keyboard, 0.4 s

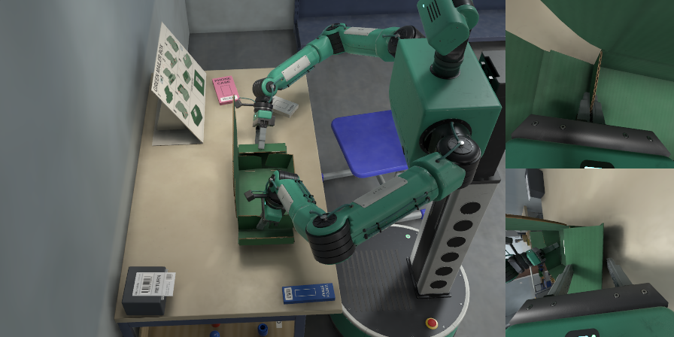R -14 1372 1368, -11 63 -76, -18 74 64, 66. L -14 1415 1058, -36 93 -2, -4 0 100, 2. Base. Camera 1441, -2 74 68, 100 3 0

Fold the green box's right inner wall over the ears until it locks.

R> r32 s43 i9 e2 j1 L> x2
